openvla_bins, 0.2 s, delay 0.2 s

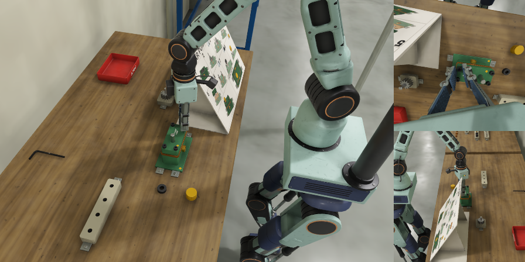R -43 -28 1022, -4 69 73, 19 72 -67, 19. Base. Camera 822, 3 -69 -72

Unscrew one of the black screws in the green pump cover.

128 128 128 128 128 128 0 128 128 128
